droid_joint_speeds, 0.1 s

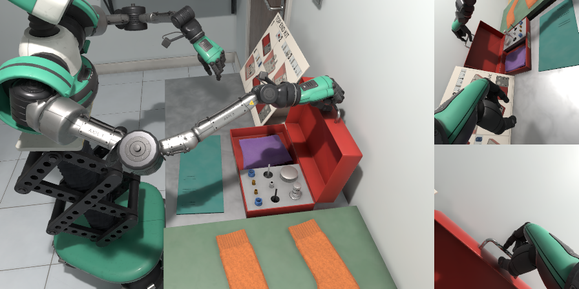R joints 76 32 -53 64 25 -30 31, 811 -224 258, 67 1 -74, 74 14 66, 8, tips 15 31 124, 15 65 125, 6 44 74, -10 40 66, -21 39 60. L joints 65 50 -53 116 62 -72 -3, 515 117 162, 21 15 -97, -57 82 0, 18, tips 15 -24 125, 15 -70 125, 6 -43 74, -10 -40 66, -21 -39 60. Torso joints 236. Base. Camera 431 -915 836, 6 71 -70, 99 -11 -3

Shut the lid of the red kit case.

[0.00, -0.03, 0.00, -0.05, -0.01, 0.03, -0.01, 0.97, 0.000, 0.012, 0.000, 0.001, -0.013, 0.000, 0.000, 0.000, 0.000, 0.000, 0.000, 0.000, 0.000, 0.000, 0.000, 0.00, 0.00, 0.00, 0.00, 0.00, 0.00, 0.00, 0.82, 0.000, 0.000, 0.000, 0.000, 0.000, 0.000, 0.000, 0.000, 0.000, 0.000, 0.000, 0.000, 0.000, 0.000, 0.000, 0.000, 0.000, 0.000, 0.00]
